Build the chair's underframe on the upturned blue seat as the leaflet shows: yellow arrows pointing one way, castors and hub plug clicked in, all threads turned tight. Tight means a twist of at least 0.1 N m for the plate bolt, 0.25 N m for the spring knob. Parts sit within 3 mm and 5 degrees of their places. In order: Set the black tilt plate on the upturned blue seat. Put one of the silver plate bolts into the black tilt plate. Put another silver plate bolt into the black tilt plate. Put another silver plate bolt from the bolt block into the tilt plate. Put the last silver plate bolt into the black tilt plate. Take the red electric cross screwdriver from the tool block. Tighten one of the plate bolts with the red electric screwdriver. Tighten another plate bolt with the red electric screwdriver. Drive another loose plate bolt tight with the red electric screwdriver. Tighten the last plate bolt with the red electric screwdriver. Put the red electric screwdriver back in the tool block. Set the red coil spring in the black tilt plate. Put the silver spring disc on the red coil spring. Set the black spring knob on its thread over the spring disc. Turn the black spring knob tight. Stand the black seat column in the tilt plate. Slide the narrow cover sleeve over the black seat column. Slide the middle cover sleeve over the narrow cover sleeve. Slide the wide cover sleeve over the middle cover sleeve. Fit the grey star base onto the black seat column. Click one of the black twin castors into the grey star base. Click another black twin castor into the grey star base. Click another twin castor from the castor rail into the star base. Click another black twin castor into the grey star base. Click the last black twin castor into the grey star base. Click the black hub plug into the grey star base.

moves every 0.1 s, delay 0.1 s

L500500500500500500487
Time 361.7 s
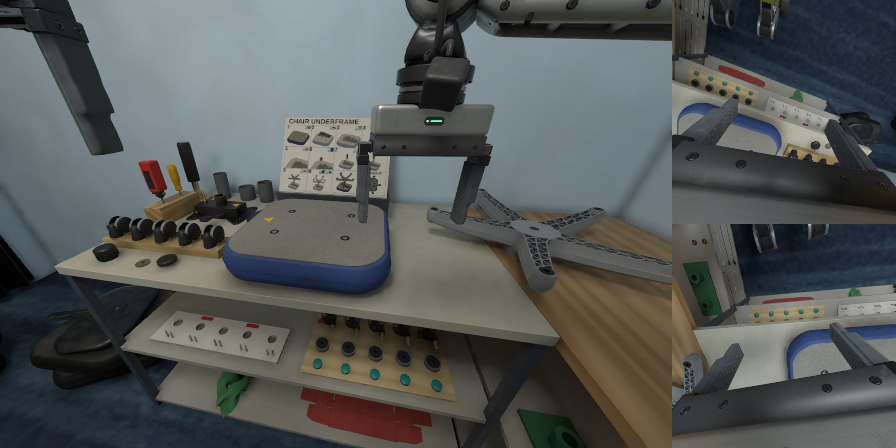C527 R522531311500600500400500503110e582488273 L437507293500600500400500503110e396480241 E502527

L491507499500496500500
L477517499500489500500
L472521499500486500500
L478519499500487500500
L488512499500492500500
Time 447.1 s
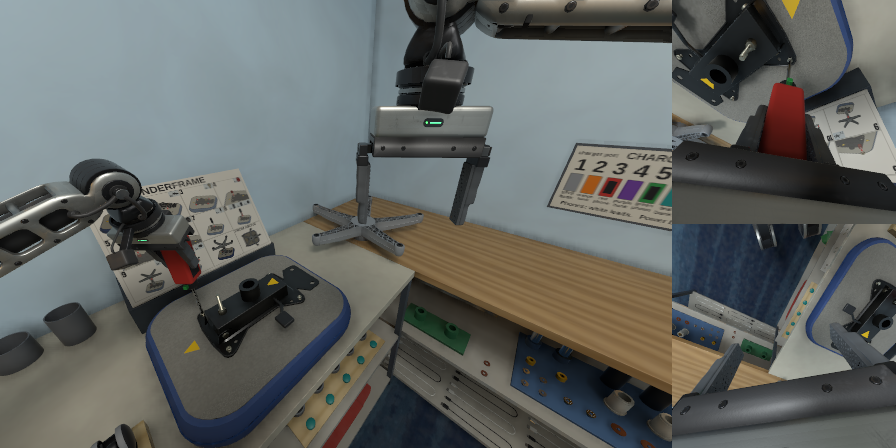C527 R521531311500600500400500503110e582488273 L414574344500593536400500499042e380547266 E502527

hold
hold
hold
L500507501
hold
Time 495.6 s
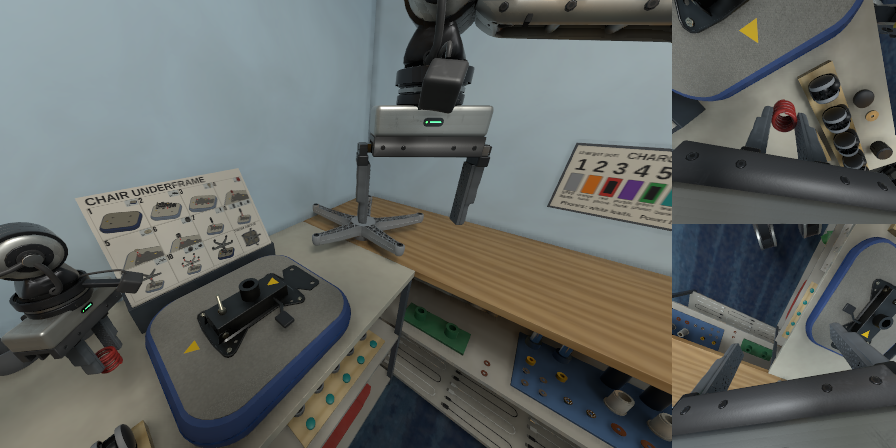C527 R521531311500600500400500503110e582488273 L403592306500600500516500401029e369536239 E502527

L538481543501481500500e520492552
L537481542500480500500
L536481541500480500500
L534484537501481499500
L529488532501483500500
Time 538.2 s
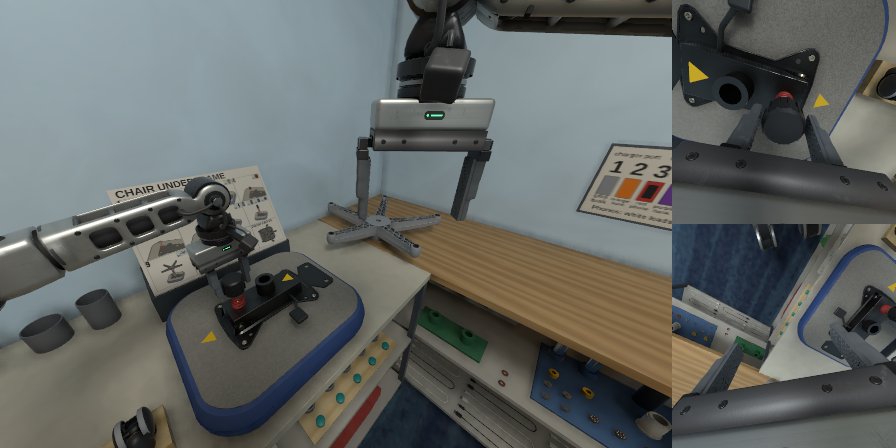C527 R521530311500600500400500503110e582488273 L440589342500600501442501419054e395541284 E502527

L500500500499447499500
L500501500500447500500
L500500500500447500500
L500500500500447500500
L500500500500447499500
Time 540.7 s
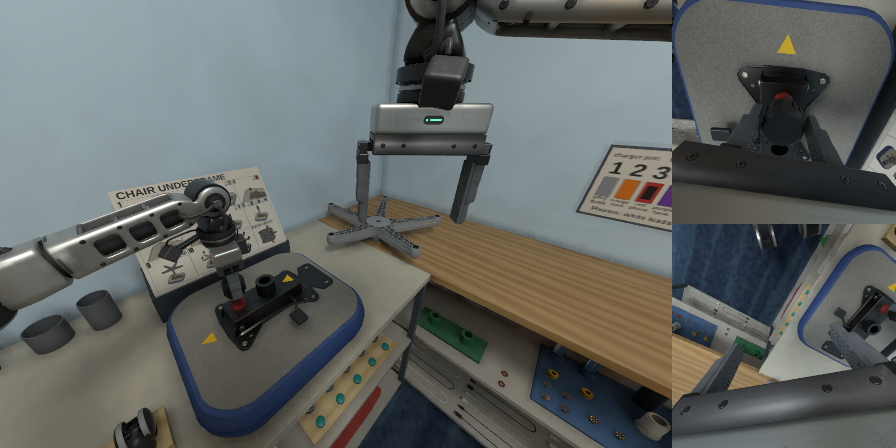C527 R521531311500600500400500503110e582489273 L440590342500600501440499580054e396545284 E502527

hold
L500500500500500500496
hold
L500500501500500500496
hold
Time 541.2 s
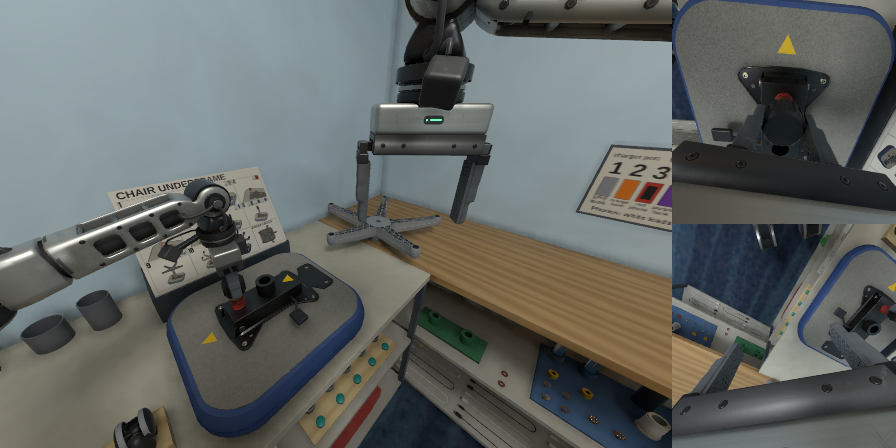C527 R521531311500600500400500503110e582489273 L440590342501600501441499581046e396545284 E502527

hold
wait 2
L500500501500521500500
L500500501500543501500
L500500501500553501500
L500500500500553501500
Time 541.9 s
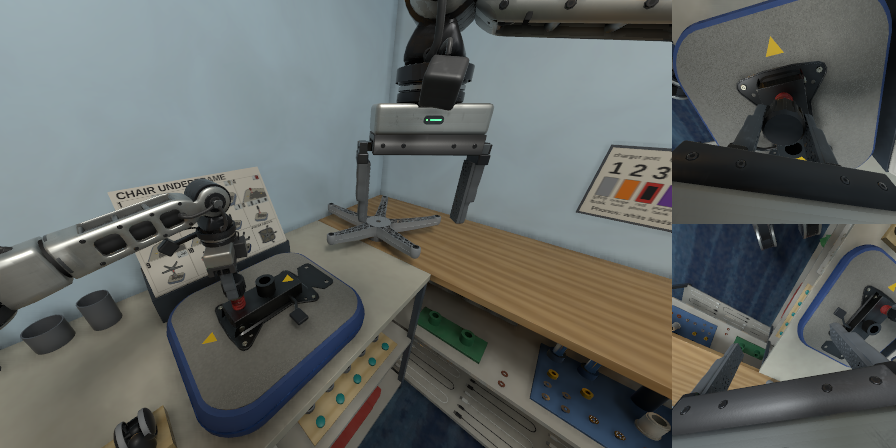C527 R521531311500600500400500503110e582489273 L440590342501600501468499595045e396545285 E502527

L500500500501553501500
L500500500501553501500
L500500500501553500500
L500500500500553500500
L500500499501553500500
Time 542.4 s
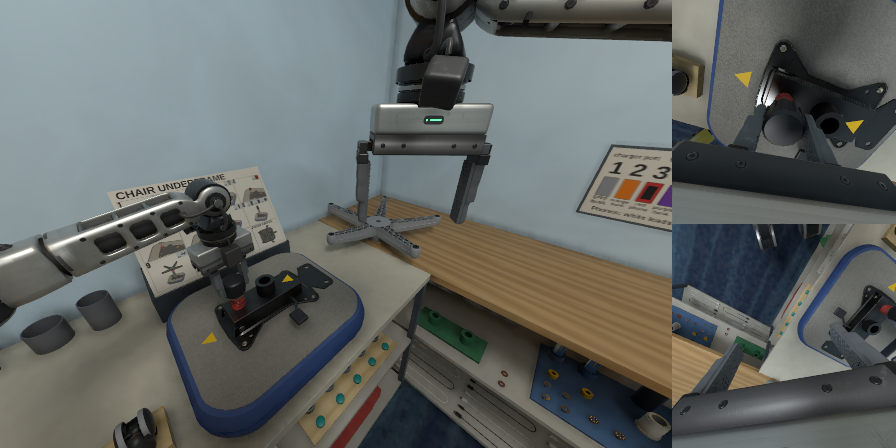C527 R521531311500600500400500503110e582488273 L440590342500600501568499573045e396544285 E502527

L500500499501553500500
L499500499501553501500
L499500499500551501500
L499500499500539501500
L499500499500525501500
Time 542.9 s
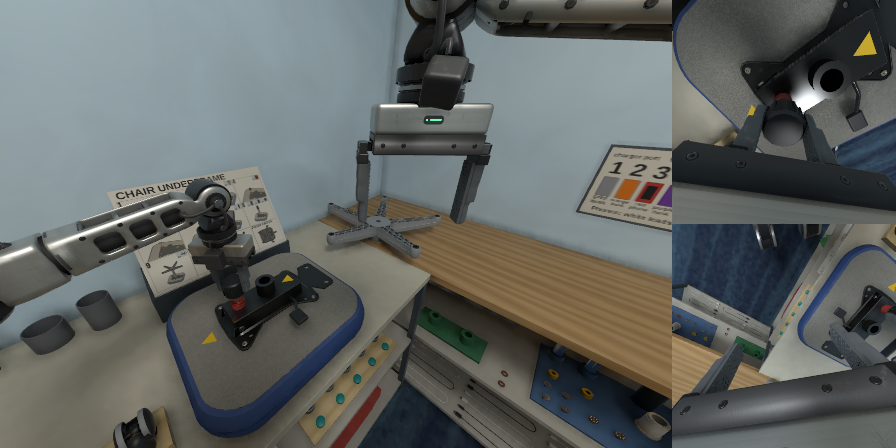C527 R521531311500600500400500503110e582488273 L440590342501600501599499488045e396543285 E502527

L498500499500518501500
L498500499500517501500
L498500499500517501500
L498500499500520501500
L498500499500532501500
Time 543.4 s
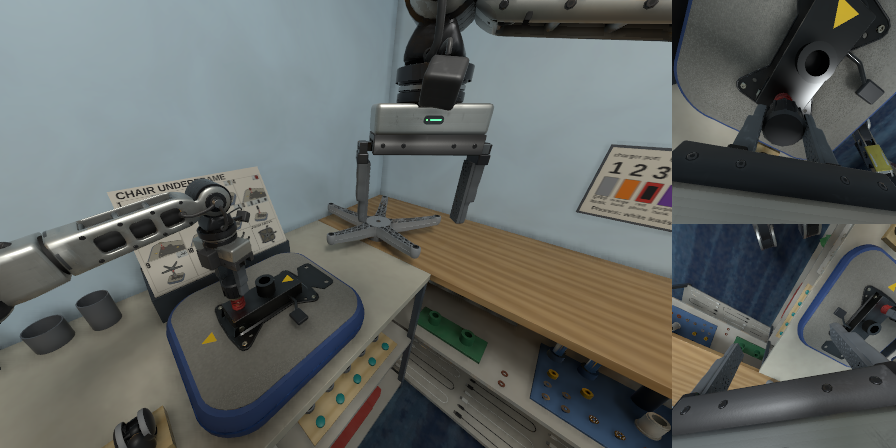C527 R521531311500600500400500503110e582488273 L440590342501600501590499457045e396543285 E502527

L498500499501545501500e498496499
L498500499501551501500
L497500499501552502500
L497500499501553502500
L497500500501551501500
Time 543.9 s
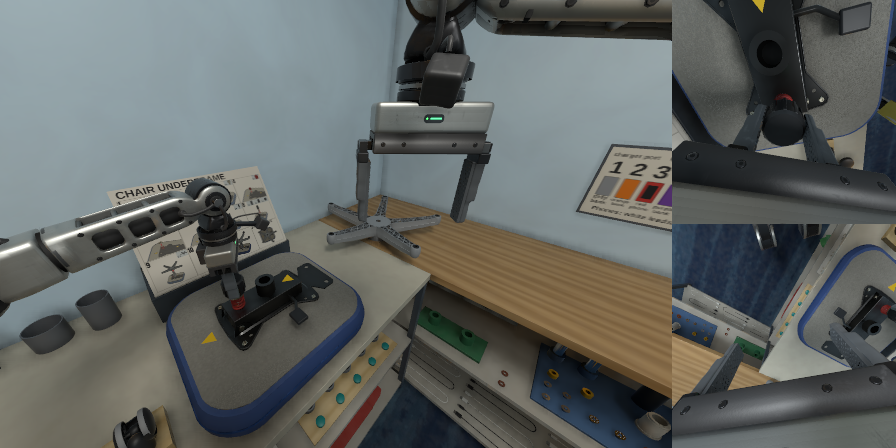C527 R521530311500600500400500503110e582488273 L441589342501600500533500406045e396541285 E502527

L497500500501538501500
L497500500501525501500
L497499500501519501500
L497499500501517501500
L497499501501517501500
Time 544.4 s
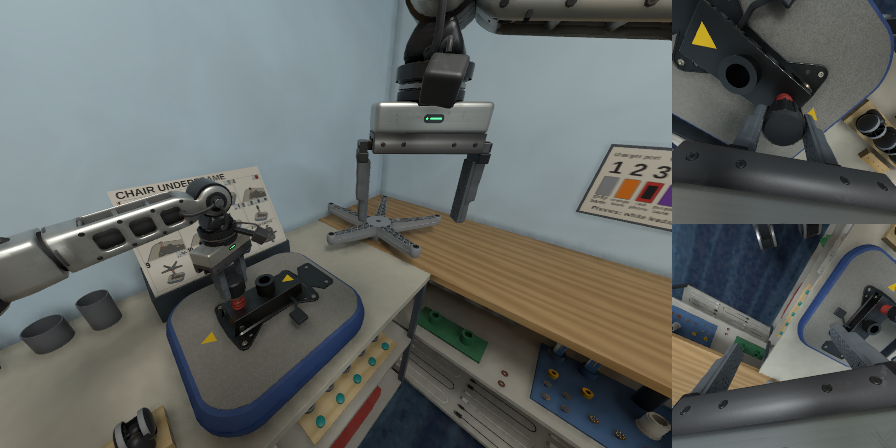C527 R521530311500600500400500503110e582488273 L441589341501600500466500406045e396541285 E502527

L497499501501519500500
L497499501501531500500
L497499501502545500500
L497499501502551500500
L498499501501552500500
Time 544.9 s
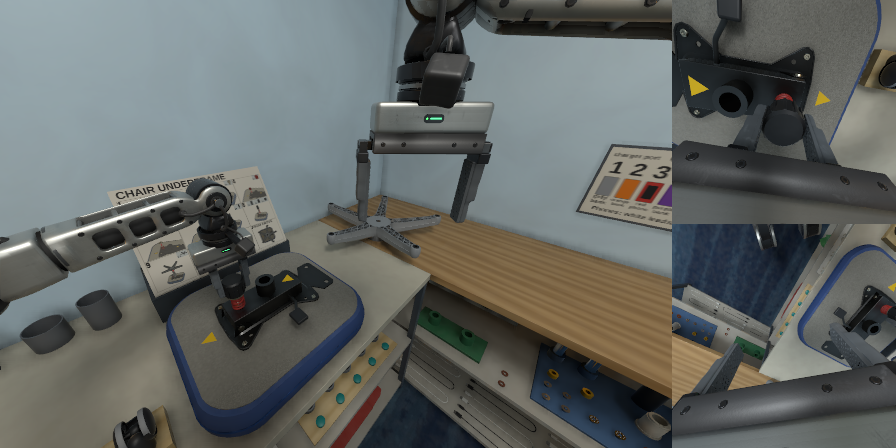C527 R521530311500600500400500503110e582488273 L440589341501600500425500433045e396541285 E502527

L498499501501553500500
L498499501501553500500
L498499501501553500500
L499499501501549500500e499494500
L499499501501531500500
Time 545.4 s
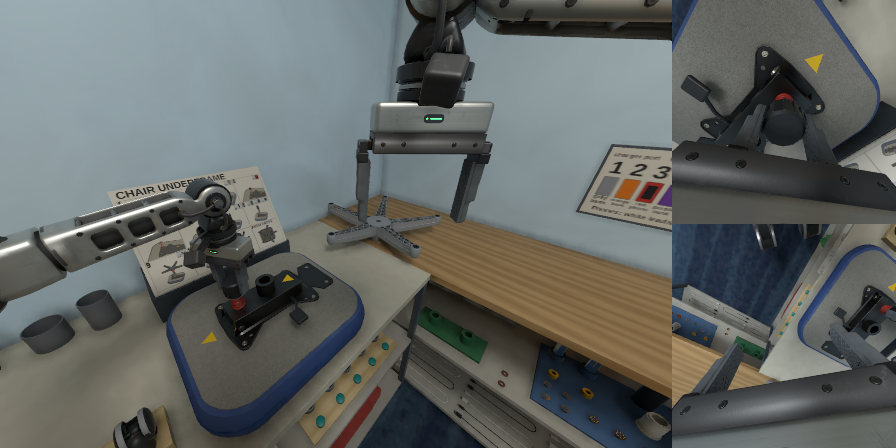C527 R521530311500600500400500503110e582488273 L440589341500600500406500533045e396541285 E502527

hold
L499499501501502500500
hold
hold
L499499501500499500510
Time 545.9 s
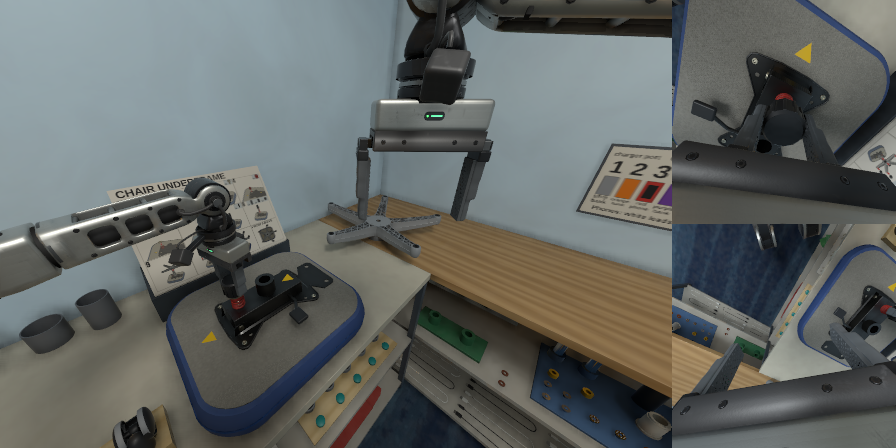C527 R521530311500600500400500503110e582488273 L440589341501600501414500550045e395539284 E502527

L499499501500499500509
hold
hold
L500500500500496500500
L500500500500478500500
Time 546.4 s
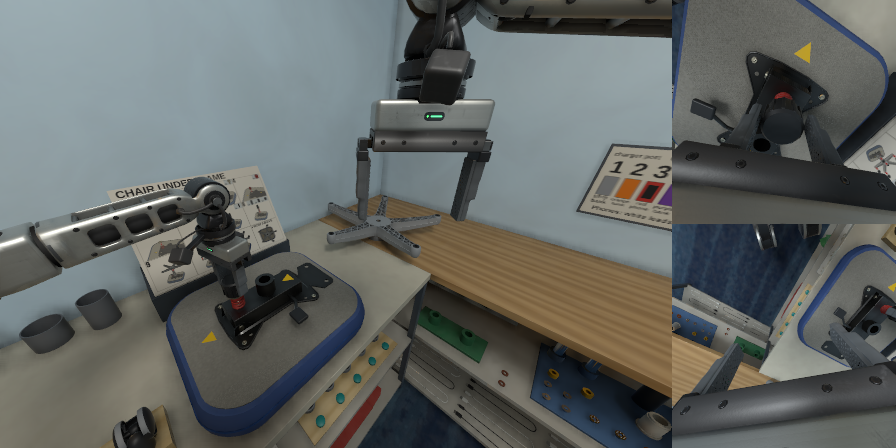C527 R521530311500600500400500503110e582488273 L440589342501600501413500549054e395539285 E502527

L500501500500459500500
L500501500500450500500
L501500500500448500500
L501499500500447499500
L500500500500447499500
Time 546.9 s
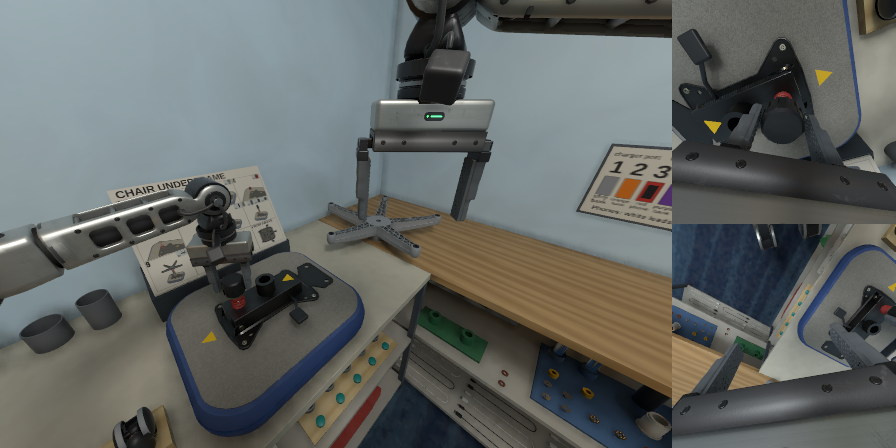C527 R521530311500600500400500503110e582488273 L440589342500600501404500473054e396539285 E502527

L499500500500447499500
L500500500500447499500
L500500500500447500500
L500500500499447500500
L500500500500447499500
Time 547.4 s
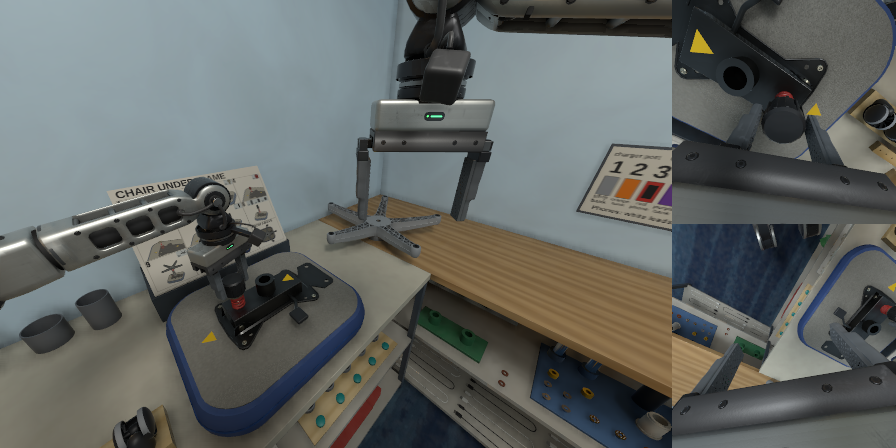C527 R521530311500600500400500503110e582488273 L440589342500600501469501405054e396540285 E502527

L500500500500447499500
L500500500500447499500
L500500500499447500500
L500500500499447500500
L500500500500447499500
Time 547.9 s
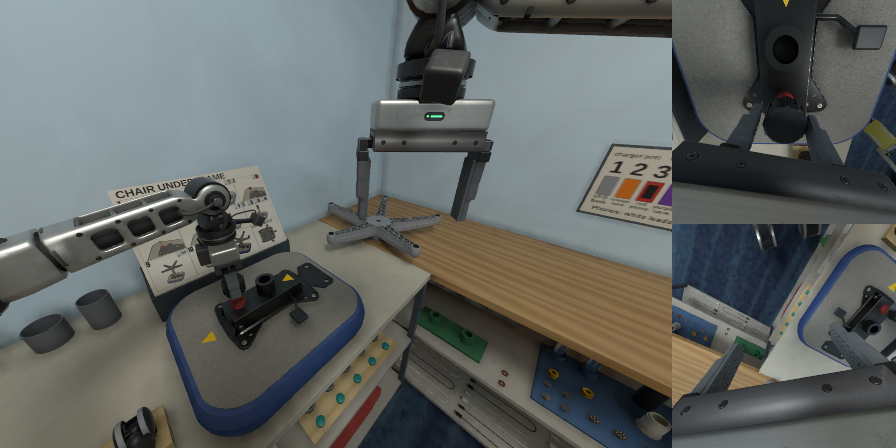C527 R521530311500600500400500503110e582488273 L440589342500600500562500421054e396541285 E502527

L500500500500447499500
L500500500500447500500e500498500
L500500500500447500500
L500500500500447500500
L500501500500447499500
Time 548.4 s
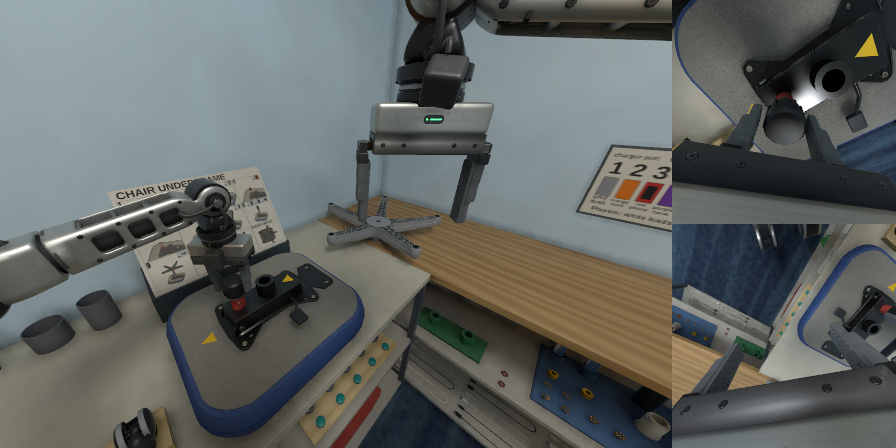C527 R521530311500600500400500503110e582488273 L440589342500600501600500498054e396542285 E502527

L500500500500447499500
L500500500500447500500
L500500500499447500500
L500500500499447499500
L500500500500447499500
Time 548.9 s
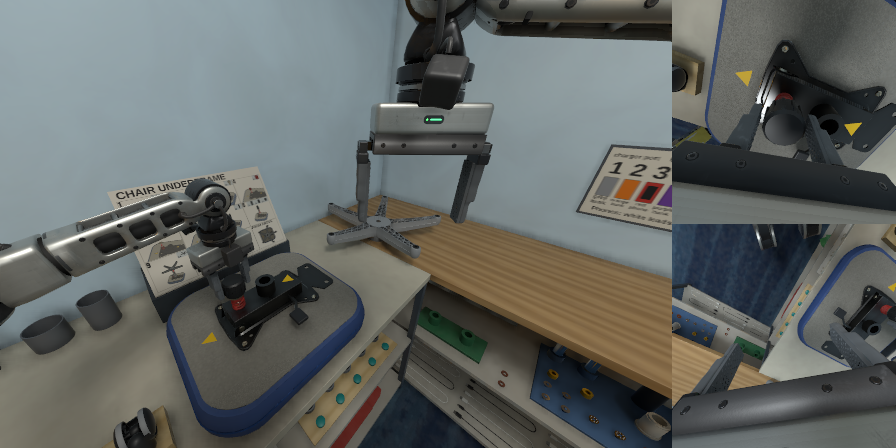C527 R521530311500600500400500503110e582488273 L440590342500600501558499582054e396544285 E502527

L500500500500448500500
L500500500500448500500
L500500500500447499500e500498501
L500500500500450499500
L500499500500469500500
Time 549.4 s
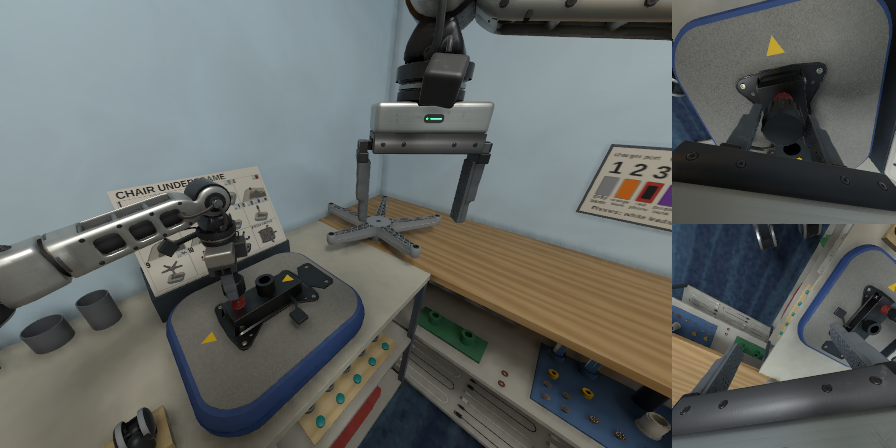C527 R521530311500600500400500503110e582488273 L440589342500600501456499590054e396544284 E502527

L500500500499489500500
hold
L500500500500500500496
hold
L500500500500500500496
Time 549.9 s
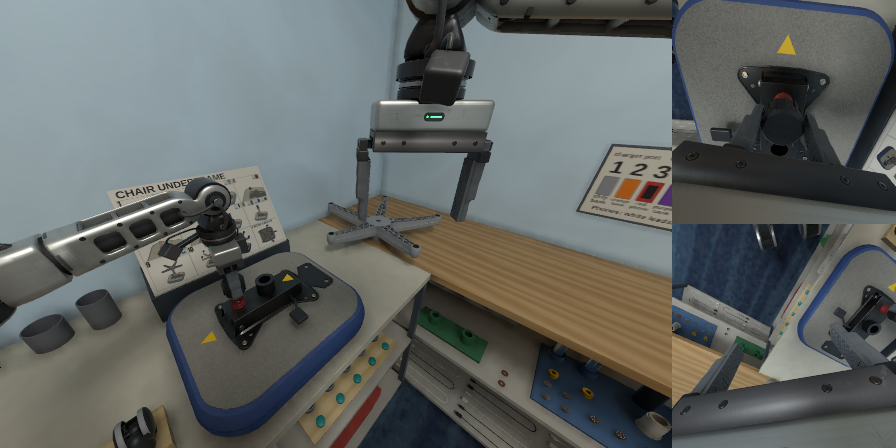C527 R521530311500600500400500503110e582488273 L440589342500600501440500580050e396544285 E502527

L500500500
L500500500500500500496
hold
L500500501500500500496
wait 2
L499500501500522500500
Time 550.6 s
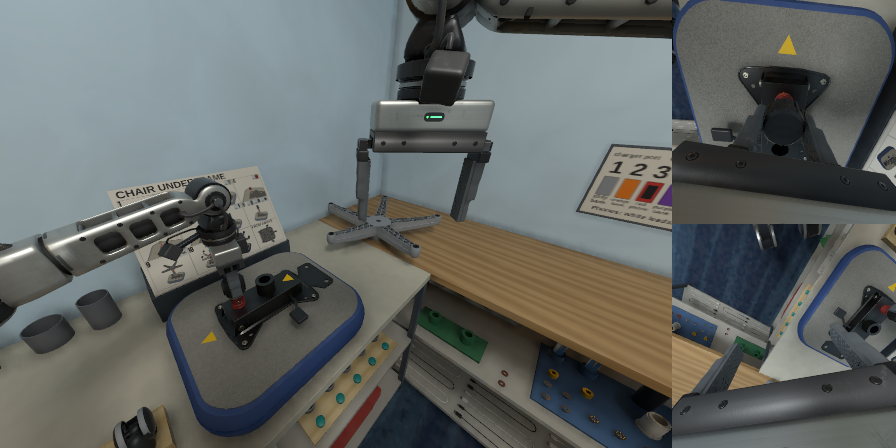C527 R521530311500600500400500503110e582488273 L440589342500600501440500580045e396544285 E502527

L499500501501544500500
L500500501501552500500
L500500500501553501500
L500500500501553501500
L500500500501553501500
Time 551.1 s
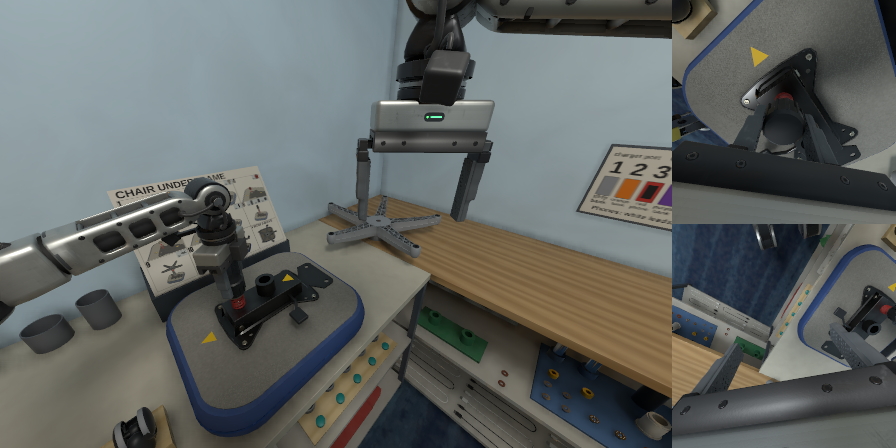C527 R521530311500600500400500503110e582488273 L440589342501600501516499599045e396543285 E502527

L500500500501553501500
L500500500501553500500
L500500500501553500500
L499500499501553500500
L499500499501553500500
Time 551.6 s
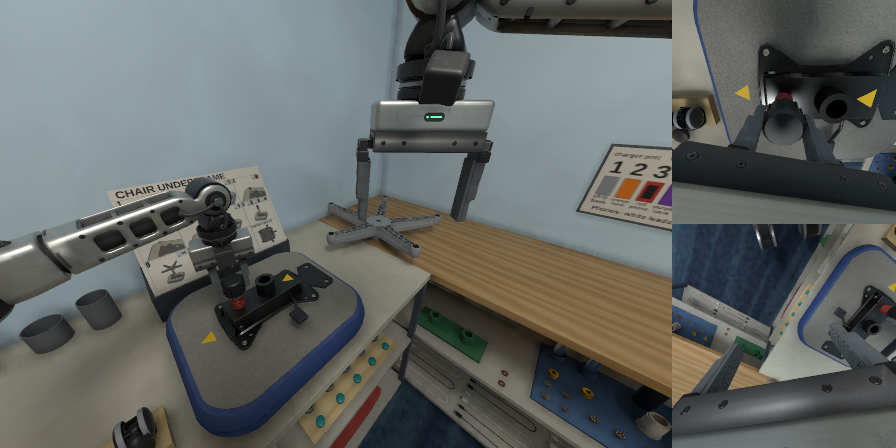C527 R521530311500600500400500503110e582488273 L440589342500600500586499551045e396543285 E502527

L499500499501553500500
L499500499501553500500
L499500499501553501500
L498500499500553501500
L498500499500551501500
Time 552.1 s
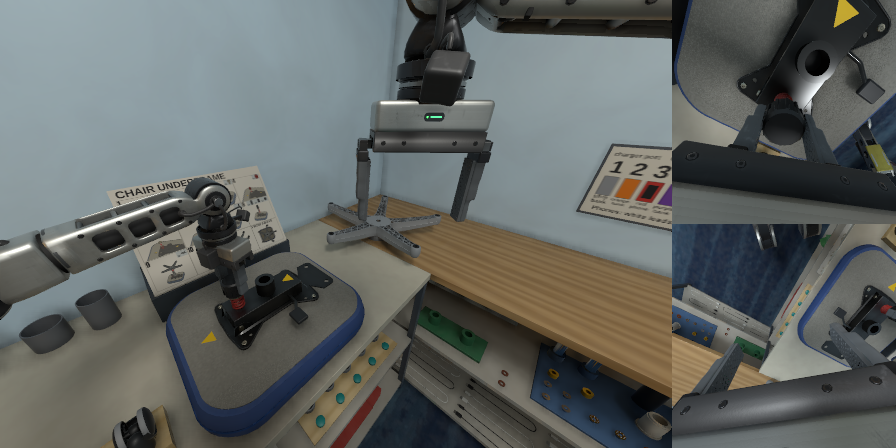C527 R521530311500600500400500503110e582488273 L440589342501600501586500448045e396542285 E502527

L498500499501539501500e499495500
L498499499501525501500
L498499499501519501500
L498499500501518501500
L498499500501517501500
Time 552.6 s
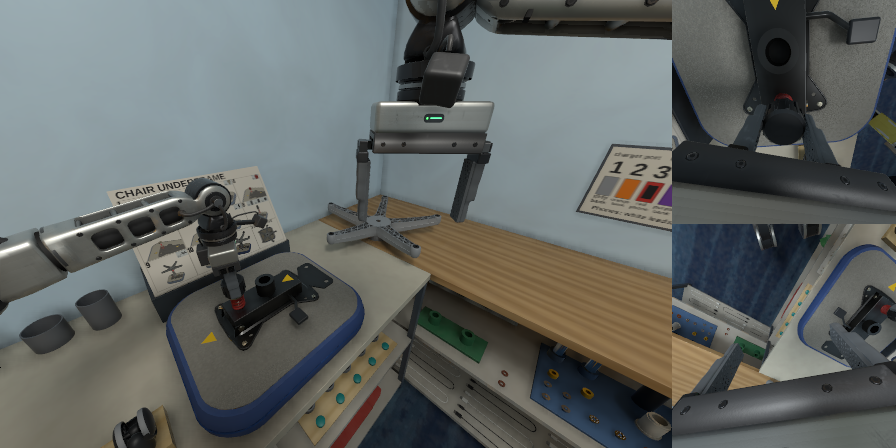C527 R521530311500600500400500503110e582488273 L441589342501600500543500410045e396541284 E502527

L498499500501519501500
L497499500501532501500
L497499500501545501500
L497499500502551501500
L498499500502552501500
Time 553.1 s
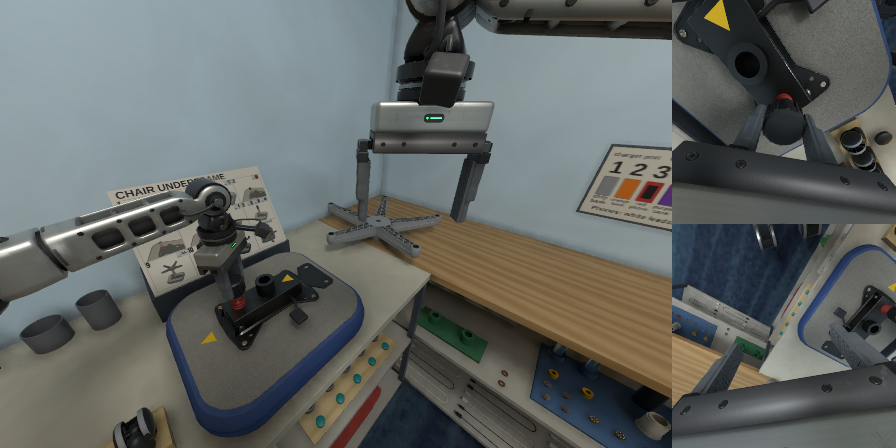C527 R521530311500600500400500503110e582488273 L440589342501600500494500400045e396541285 E502527

L498499501502553501500
L498499501502553501500
L498499501502553500500
L498499501501553500500
L498499501501553500500
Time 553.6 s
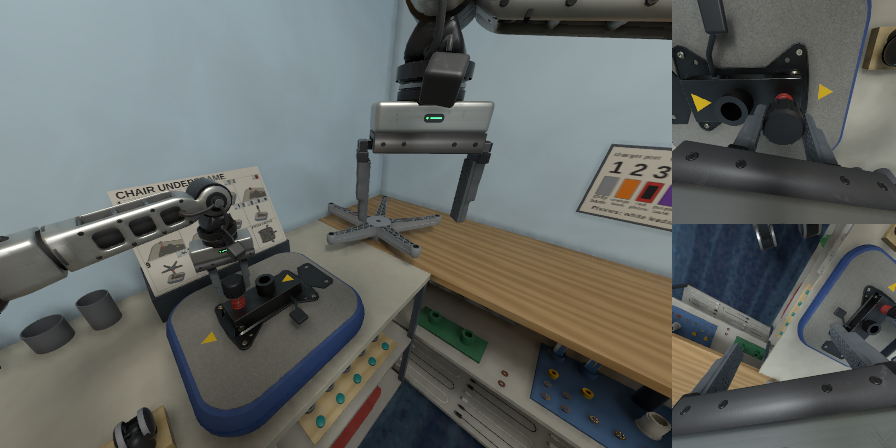C527 R521530311500600500400500503110e582488273 L440589341500600500409500458045e396541285 E502527

L498499501501553500500
L498499501501553500500
L499499501501549500500
L499499501501531500500
hold
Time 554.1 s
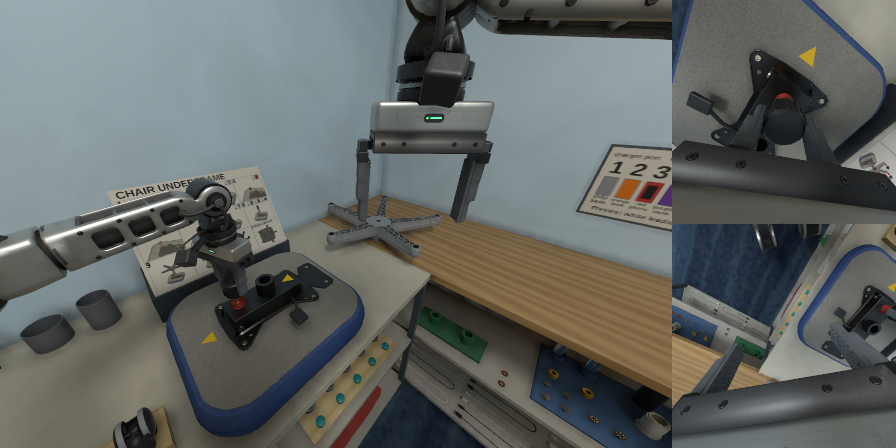C527 R521530311500600500400500503110e582488273 L440589341500600500412500547045e396540285 E502527

hold
L499499501501500500500
hold
L499499501501500500510
L499499501501499500509
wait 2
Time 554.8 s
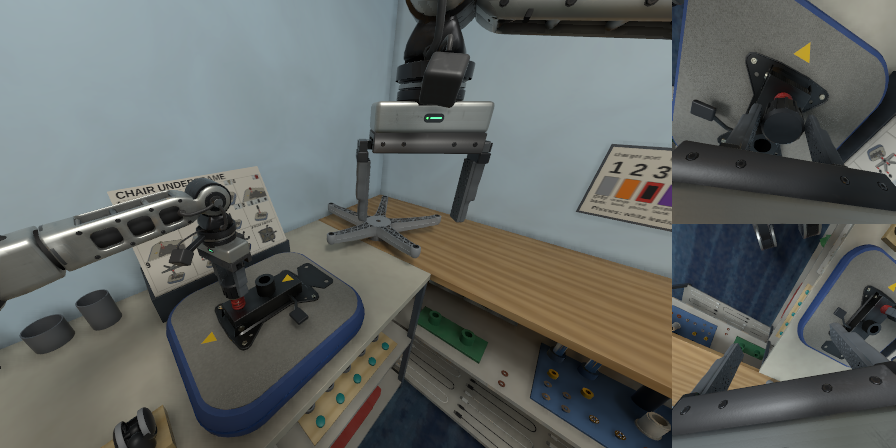C527 R521530311500600500400500503110e582488273 L440589342500600501414500550054e396540285 E502527

L500500500500497500500
L500500500500479500500
L500500500500458499500e500496501
L501501500500449499500
L500500500500447499500
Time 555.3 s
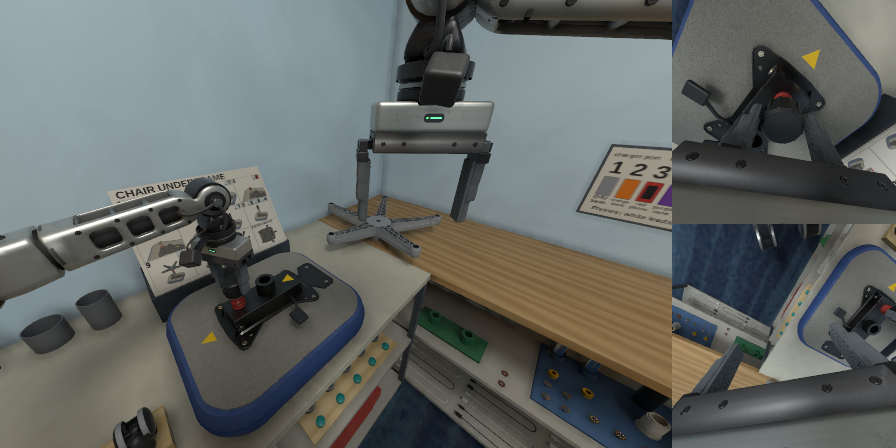C527 R521530311500600500400500503110e582488273 L440589342500600501402500521054e396539285 E502527

L500500499500447500500
L500500500499447500500
L501500500499447499500
L500500500500447499500
L499500500500447500500
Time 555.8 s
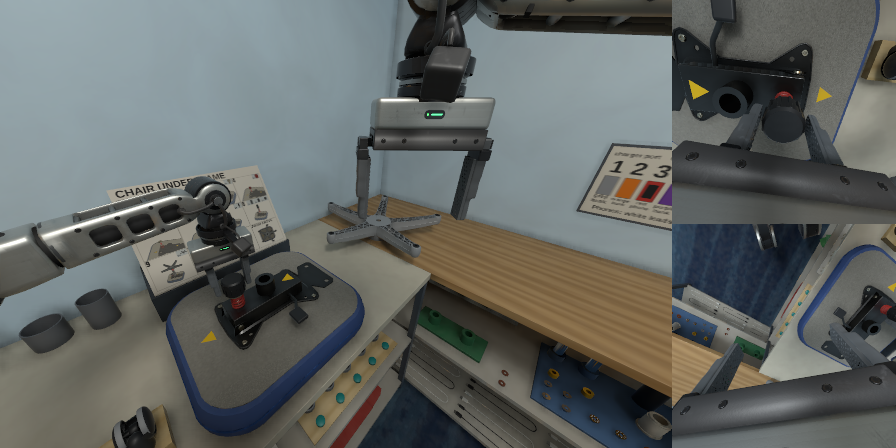C527 R521529311500600500400500503110e582488273 L440589342500600501421500438054e396539285 E502527

L500500500500447500500
L501500500500447499500
L500500500500447499500
L499500500500447500500
L500500500500447500500
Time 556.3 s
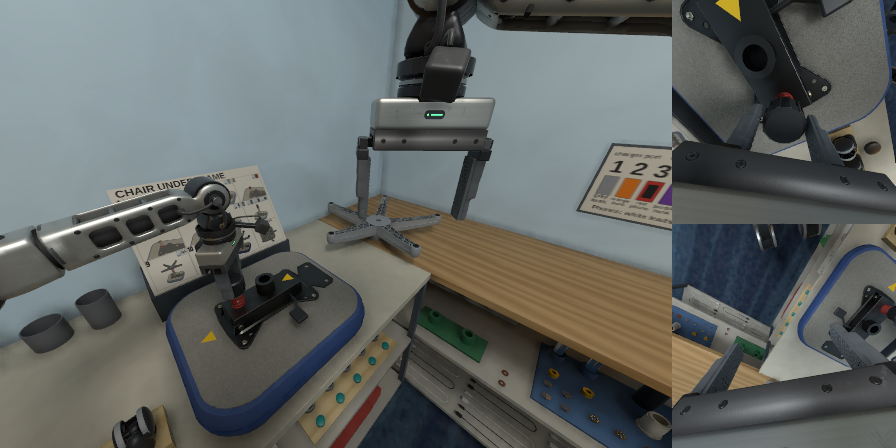C527 R521529311500600500400500503110e582488273 L440588342501600501517501402054e396540285 E502527

L501500500500448499500
L500500500500447499500
L499500500500447500500
L500500500500447500500
L501500500500447499500
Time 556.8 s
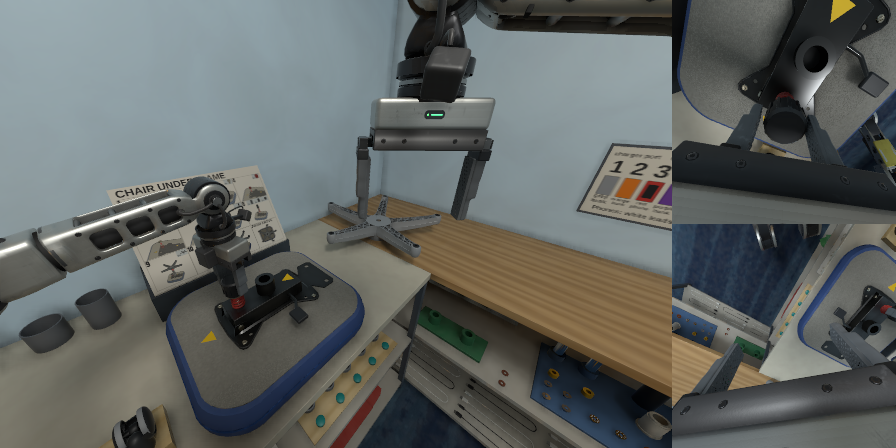C527 R521529311500600500400500503110e582488273 L440589342500600501591500459054e396541285 E502527

L500500500500447499500
L499500500499447499500
L500500500499447499500e500497500
L500500500500447500500
L500500500500447500500
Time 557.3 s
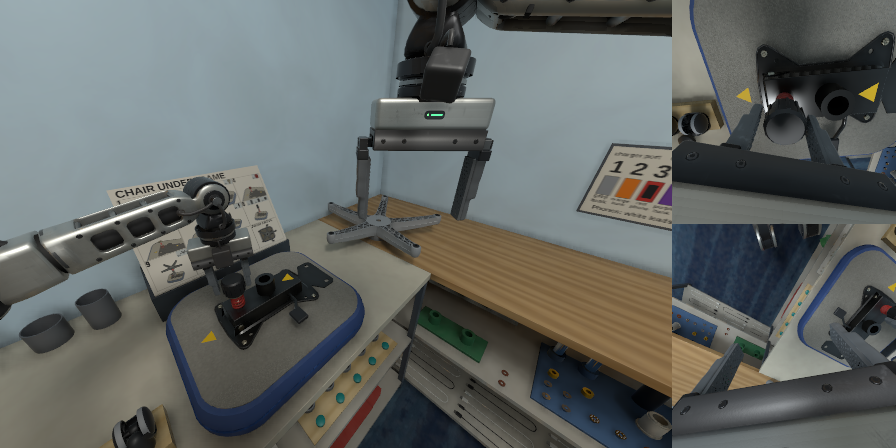C527 R521530311500600500400500503110e582488273 L440589342501600501585499553054e396542284 E502527

L500501500500447500500
L500500500500447499500
L500499500500448499500
L500500500499447499500
L500500500499447499500
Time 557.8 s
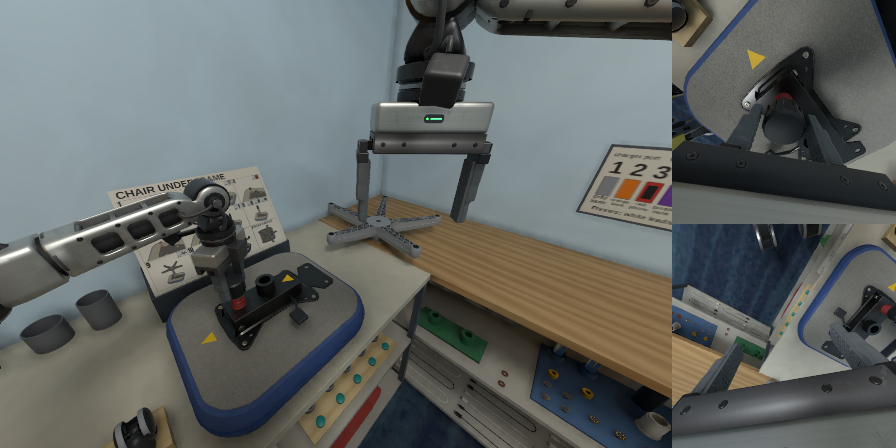C527 R521530311500600500400500503110e582488273 L440589342501600502503498600054e396543284 E502527

L500500500499451500500
L500500500500469500500
L500500500500488500500
L500500500
L500500500500500500496
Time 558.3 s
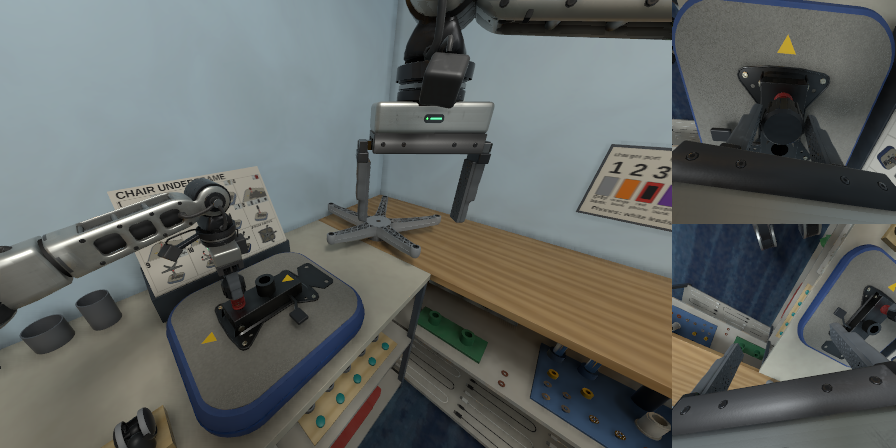C527 R521530311500600500400500503110e582488273 L440589342500600501440500580054e396544285 E502527

hold
L500500500500501500496
hold
L500500501500500500496
hold
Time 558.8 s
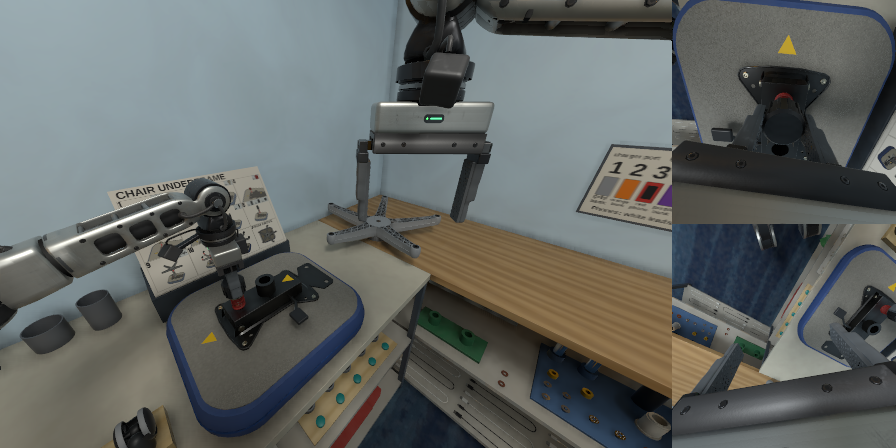C527 R521530311500600500400500503110e582488273 L440589342501600501440500580046e396544285 E502527

hold
hold
L499500501500522500496
L499500501501544500500
L500500501501552501500
L500500500501553501500
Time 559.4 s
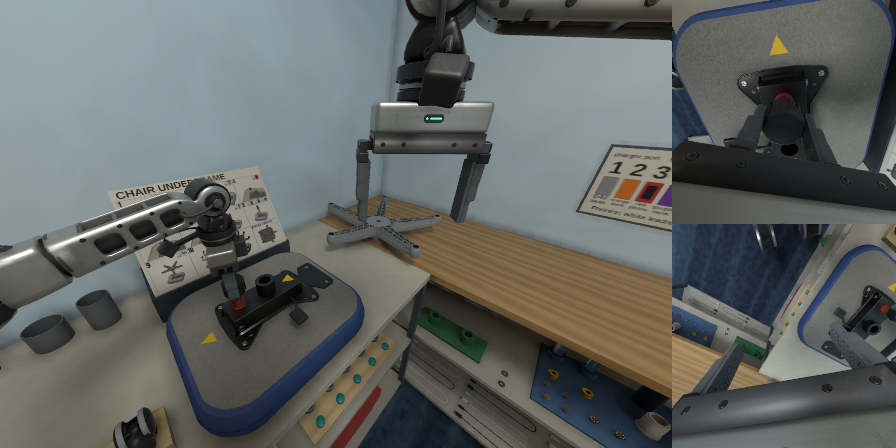C527 R521530311500600500400500503110e582488273 L440589342501600500468500595045e396544285 E502527

L500500500501553501500
L500500500501553501500
L500500500501553500500
L500500500501553500500
L500500500501553500500
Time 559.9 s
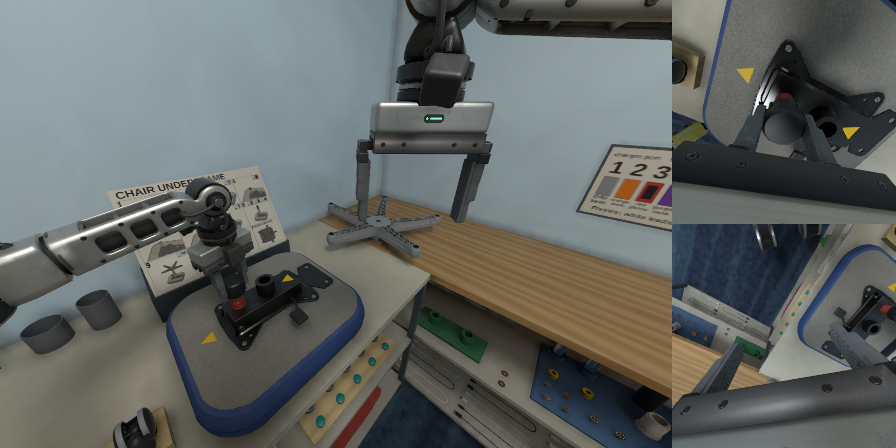C527 R521530311500600500400500503110e582488273 L440589342500600500560500580045e396543285 E502527

L499500499501553500500
L499500499501553500500
L499499499501553500500
L499499499501553500500
L499499499501553500500e498496499
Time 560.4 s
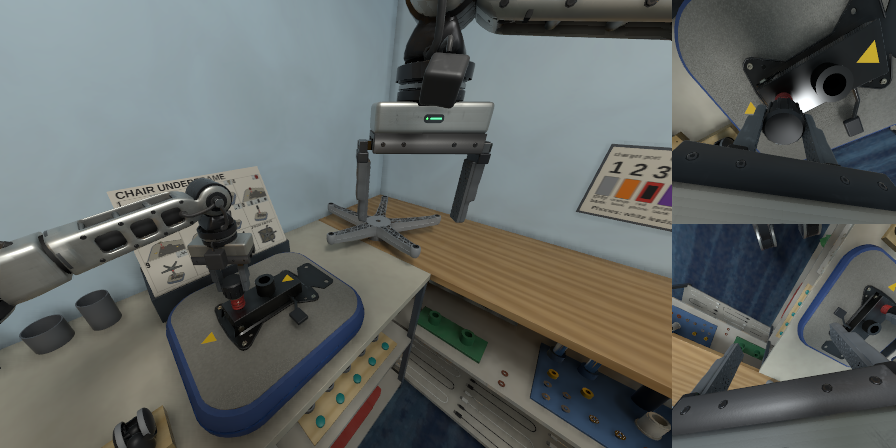C527 R521530311500600500400500503110e582488273 L440589342500600500600500495045e396543285 E502527

L498499499501553500500
L498499499501553501500
L498499499500553501500
L498499499501553501500
L498499500501553501500
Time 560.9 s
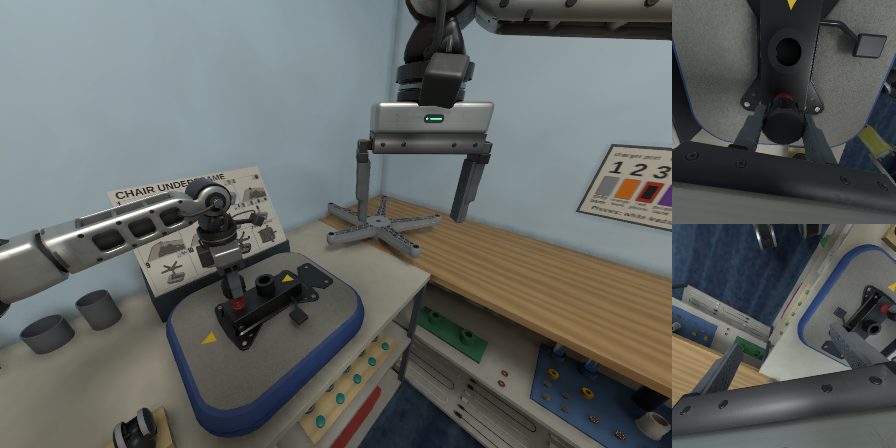C527 R521530311500600500400500503110e582488273 L440590342501600501551500414045e396542285 E502527

L497499500501553501500
L497499500501553501500
L497499500502553501500
L497499500502553501500
L498499501502552501500
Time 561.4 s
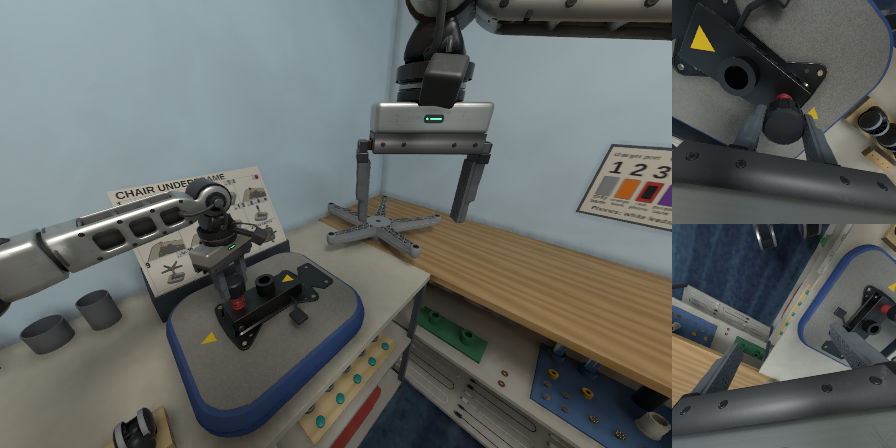C527 R521530311500600500400500503110e582488273 L440590342501600500466500406045e396541285 E502527

L498499501502552501500
L498499501502553500500
L498499501501553500500e498494499
L498499501501553500500
L498499501501553500500
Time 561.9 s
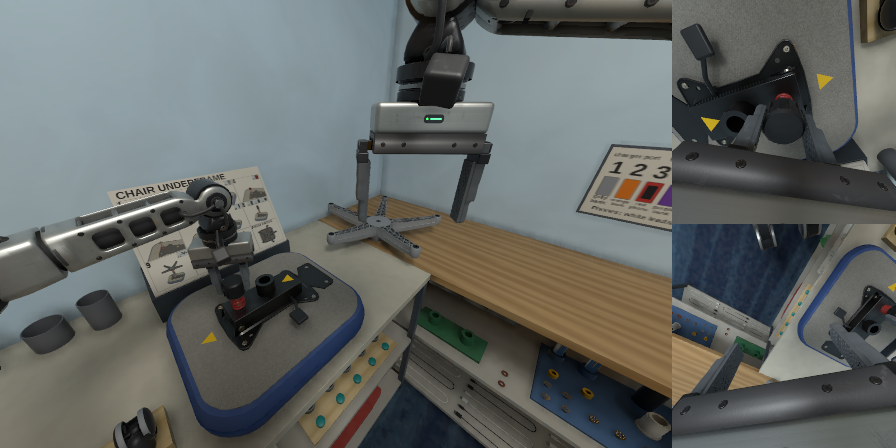C527 R521530311500600500400500503110e582488273 L440590341500600500401500485045e396540285 E502527

L499499501501549500500
L499499501501531500500
L499499501501512500500
hold
hold
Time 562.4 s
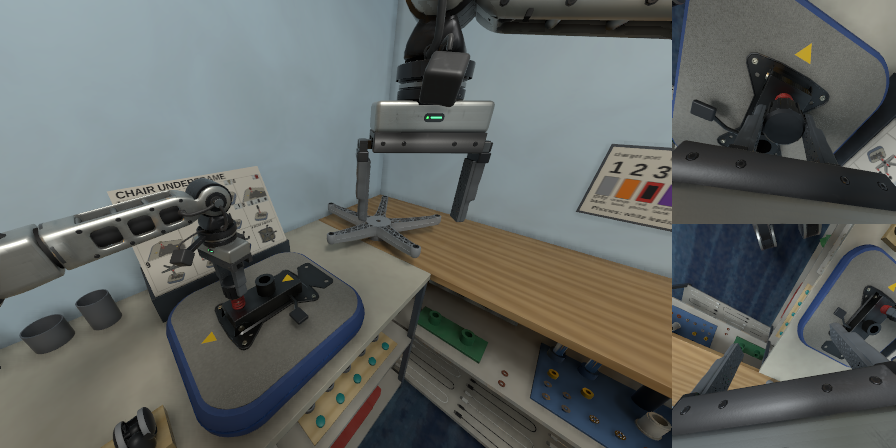C527 R521530311500600500400500503110e582488273 L440589341500600500414500550045e396539285 E502527

L499499501501499500510
L499499501501499500509
hold
hold
L500500500500496500500
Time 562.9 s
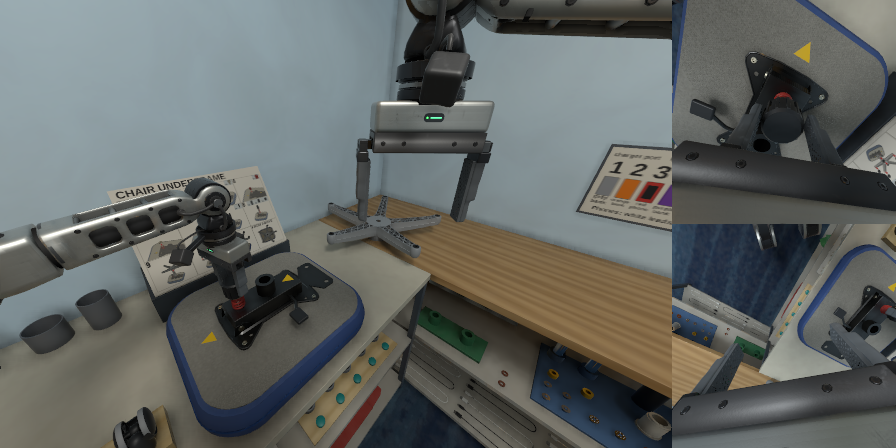C527 R521530311500600500400500503110e582488273 L440589342500600501413500550054e396539285 E502527

L500500500500478500500
L500500500500459499500
L501500500500450499500
L500500500500447499500
L500500500499447500500
